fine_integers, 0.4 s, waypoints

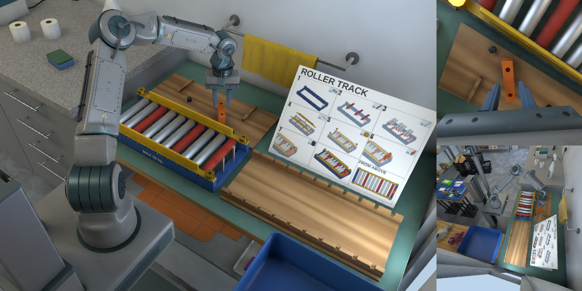R 626 24 97, -1 0 -100, -59 81 0, 34. Base. Camera -247 -539 912, 59 39 -70, 56 -83 1
62561,2395,9701,9649,-29805,29,3420,0,0,0

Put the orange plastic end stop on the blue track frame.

62657,2410,5835,9665,-29840,63,3420,1,1,-1
